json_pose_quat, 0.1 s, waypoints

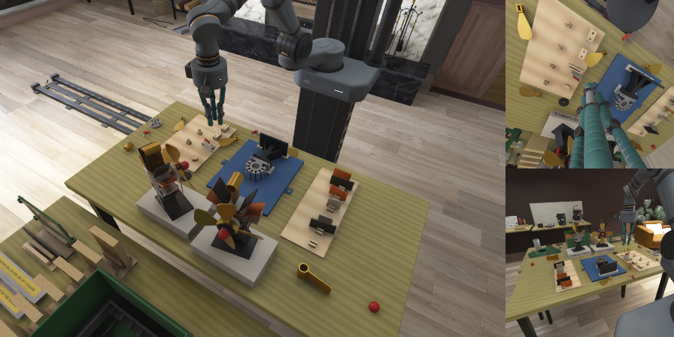R 573 -165 148, -1 1 -100, -95 31 1, 21. Base. Camera 1176 342 745, -59 -35 -73, -52 85 1
{"arm": {"position": [0.573, -0.165, 0.148], "rotation": [0.002, 0.586, -0.811, -0.005], "gripper": 0.021}, "base": [0.000, 0.000, 0.000]}

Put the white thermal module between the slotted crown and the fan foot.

{"arm": {"position": [0.587, -0.197, 0.079], "rotation": [0.000, 0.639, -0.769, -0.003]}}
